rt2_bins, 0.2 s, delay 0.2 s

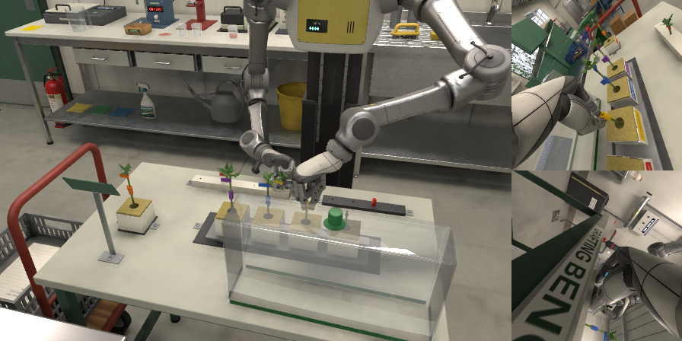R 452 -82 36, 97 18 -14, -17 98 5, 2, tips 18 38 122, 19 64 124, 7 47 80, -11 43 71. L 663 24 140, 14 0 -99, -42 91 -6, 0, tips 17 -39 135, 19 -55 136, 7 -49 68, -11 -47 60. Base. Camera 1500 142 776, -81 -24 -54, -27 96 -3

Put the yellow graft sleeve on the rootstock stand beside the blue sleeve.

0 128 128 128 128 128 128 255 128 131 128 129 126 128 128 128 128 128 128 128 128 127 130 128 128 128 245 127 135 128 127 123 129 128 129 131 128 128 130 128 128 128
